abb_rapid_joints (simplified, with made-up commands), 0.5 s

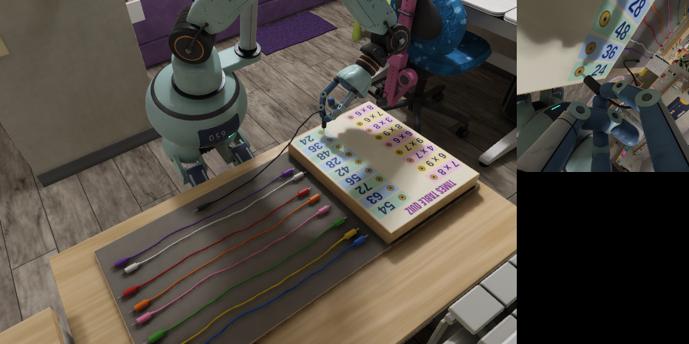R joints -48 34 101 -39 86 162, 316 185 102, 1 -79 -61, -1 -61 79, 13, tips 0 28 102, 8 0 144, -8 0 144. Torso joints 120. Base. Camera 948 -387 780, -61 34 -72, 54 84 -7
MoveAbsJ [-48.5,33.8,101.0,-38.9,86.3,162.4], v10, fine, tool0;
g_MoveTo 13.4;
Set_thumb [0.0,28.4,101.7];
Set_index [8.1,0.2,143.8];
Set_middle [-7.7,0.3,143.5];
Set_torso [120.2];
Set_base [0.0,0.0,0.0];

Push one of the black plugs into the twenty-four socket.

MoveAbsJ [-48.3,34.4,101.7,-39.2,85.2,163.2], v20, fine, tool0;
g_MoveTo 0.0;
Set_thumb [0.0,28.4,102.2];
Set_index [-4.4,-1.3,137.2];
Set_middle [4.6,-0.9,136.9];
Set_base [-0.1,-0.1,0.0];
